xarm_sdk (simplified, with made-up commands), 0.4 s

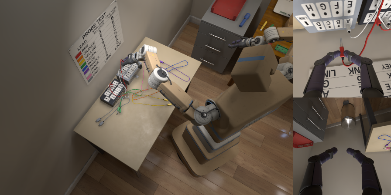R 427 -319 165, 67 12 -73, -17 99 1, 24, tips 0 -21 146, 0 20 147. L 662 442 177, 56 41 -72, -52 85 8, 5, tips 0 11 145, 0 -11 146. Base. Camera -181 687 1389, 39 -19 -90, -47 -88 -2
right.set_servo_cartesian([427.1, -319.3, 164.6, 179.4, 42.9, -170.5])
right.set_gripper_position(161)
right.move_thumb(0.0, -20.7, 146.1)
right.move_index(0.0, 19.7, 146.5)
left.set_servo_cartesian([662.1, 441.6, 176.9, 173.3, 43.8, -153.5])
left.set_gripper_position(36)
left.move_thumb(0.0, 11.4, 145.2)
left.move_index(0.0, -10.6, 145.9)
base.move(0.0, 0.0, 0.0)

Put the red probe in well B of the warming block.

right.set_servo_cartesian([427.0, -319.2, 164.5, 179.3, 42.9, -170.5])
right.set_gripper_position(162)
right.move_index(0.0, 20.1, 147.0)
left.set_servo_cartesian([668.8, 442.5, 132.9, 171.0, 44.2, -155.6])
left.set_gripper_position(0)
left.move_thumb(0.0, -3.6, 138.7)
left.move_index(0.0, 13.4, 132.9)
base.move(0.1, 0.0, 0.0)
